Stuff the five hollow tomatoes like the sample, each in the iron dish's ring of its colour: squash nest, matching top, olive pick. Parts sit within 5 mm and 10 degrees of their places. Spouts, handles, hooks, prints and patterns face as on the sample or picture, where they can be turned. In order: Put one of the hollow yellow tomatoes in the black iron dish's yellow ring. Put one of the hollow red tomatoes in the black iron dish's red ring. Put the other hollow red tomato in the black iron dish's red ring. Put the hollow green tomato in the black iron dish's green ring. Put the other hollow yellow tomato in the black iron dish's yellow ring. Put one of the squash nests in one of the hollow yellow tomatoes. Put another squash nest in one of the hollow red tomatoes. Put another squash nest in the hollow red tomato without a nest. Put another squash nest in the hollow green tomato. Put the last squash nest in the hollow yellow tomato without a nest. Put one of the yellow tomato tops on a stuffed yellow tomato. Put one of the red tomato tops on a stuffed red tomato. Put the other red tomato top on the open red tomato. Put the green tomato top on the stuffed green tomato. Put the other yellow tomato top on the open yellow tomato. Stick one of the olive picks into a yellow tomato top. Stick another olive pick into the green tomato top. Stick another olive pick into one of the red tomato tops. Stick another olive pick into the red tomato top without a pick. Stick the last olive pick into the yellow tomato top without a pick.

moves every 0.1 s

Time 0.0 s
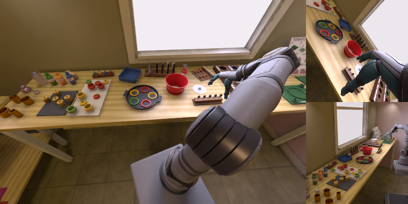C549 R572593343500600500464500593080t513490603i520589604m505590605e526551269

R500500501
hold
Ri501500500
Rm501500500
Ri502500500m502500500
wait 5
B501502499
B503508497
B505517494
B508526491
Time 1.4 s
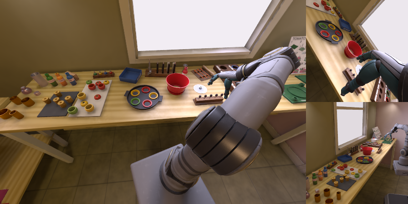C550 R574584343500600500465500594080t513490603i520589604m505590605e528542268

B511534488
B514541485
B516547482
B518553480
B520558478
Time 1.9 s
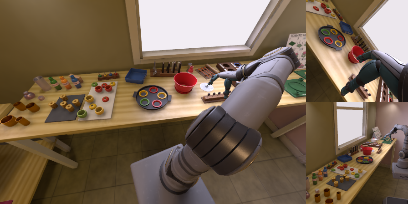C549 R569588345500600500462500593080t513490603i520589604m505590605e527546270

B521562477
B522565476
B523568475
B524569474
B524569474
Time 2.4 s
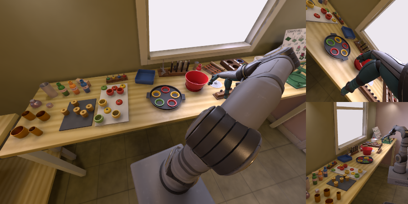C549 R570589345500600500464500593080t513490603i520589604m505590605e527547270

B523567475
B522565476
B521561477
B519557479
B517552481
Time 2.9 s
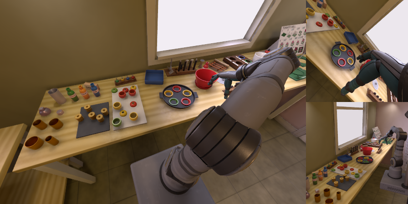C549 R572587343500600500464500593080t513490603i520589604m505590605e529545268

B515546483
B513539485
B511532488
B508524491
B505515494
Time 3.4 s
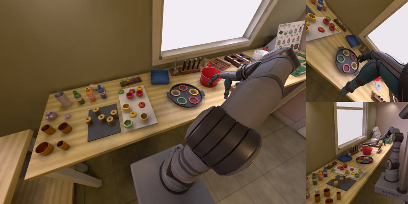C548 R574586347500600500463500593080t513490603i520589604m505590605e530544272

hold
hold
hold
hold
hold
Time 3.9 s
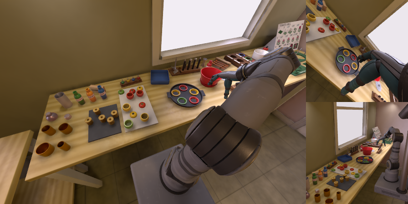C548 R574586347500600500463500593080t513490603i520589604m505590605e529544272

R492501503500497500500t500504501i500493501m500495500
R483502506500494500500t500510501m500489500
R467506511500488500500t500508501i500494500m500495500
R454511514500483500500t500506500i500496500m500495500
R442517516500479500500t500502500i500498500m500498500
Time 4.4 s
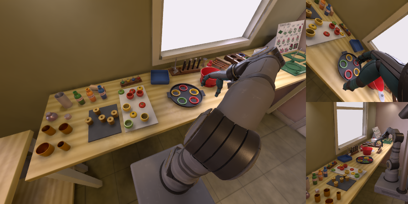C548 R567587349500600500454500589069t513499605i520580605m505582605e528544271

R435522515500476500500t500507501i500496501m500495500
R431526513500475500500t500501500i500499500m500499500
R429530510500475500500t500499500m500499500
R429533507500475501500
R430535504500476501500
